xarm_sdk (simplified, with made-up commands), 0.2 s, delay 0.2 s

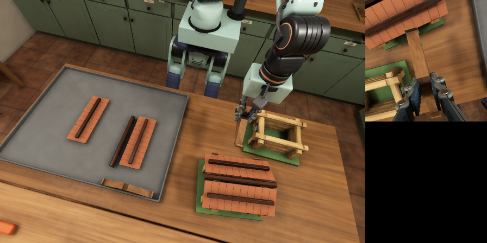R 498 206 195, 1 0 -100, -2 -100 0, 19. Base. Camera 840 53 671, -49 -5 -87, -23 97 8
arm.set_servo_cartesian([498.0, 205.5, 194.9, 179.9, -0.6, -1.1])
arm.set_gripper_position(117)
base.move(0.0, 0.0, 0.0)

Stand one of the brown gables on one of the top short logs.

arm.set_servo_cartesian([442.3, 292.3, 179.5, 180.3, -0.3, -1.6])
arm.set_gripper_position(0)
